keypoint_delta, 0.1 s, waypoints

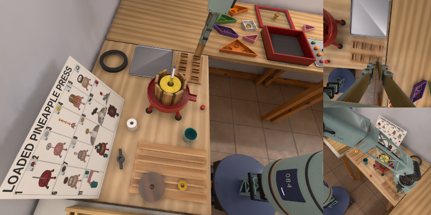R 253 526 655, -1 100 1, 18 0 98, 9. Base. Camera 680, 7 89 44, 100 -8 0

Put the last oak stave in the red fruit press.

R487483485504501507501501490 B500500500
